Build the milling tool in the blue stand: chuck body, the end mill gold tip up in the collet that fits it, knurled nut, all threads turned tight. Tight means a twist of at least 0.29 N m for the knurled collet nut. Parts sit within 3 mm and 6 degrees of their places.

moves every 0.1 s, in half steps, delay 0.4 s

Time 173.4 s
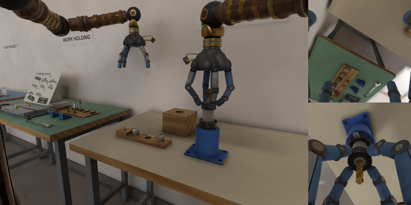C512 R547530408500600500600500491049t500466678i534499678m502535679r465501678e581466310 L470499530500600500572500430195t500610679i610500679m500390679r390500679e368445516

R499418499t500495500e509430508
R499442499e506426505
R499470499r499500500e503452503
hold
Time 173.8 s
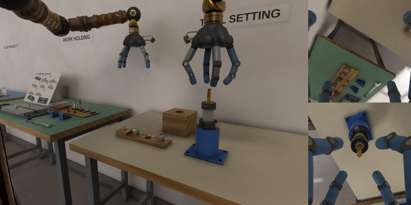C512 R547508408500600500600500491093t500443679i556500679m500556679r445500679e583455311 L470499530500600500572500430195t500610679i610500679m500390679r390500679e368445516

hold
hold
hold
hold
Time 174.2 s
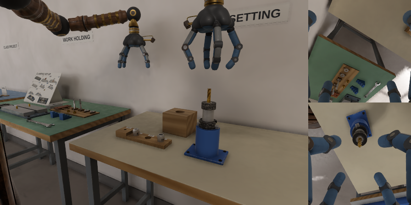C512 R547498408500600500600500491099t500441679i559500679m500560679r441500679e584441312 L470499530500600500572500430195t500610679i610500679m500390679r390500679e368445516

hold
hold
hold
hold
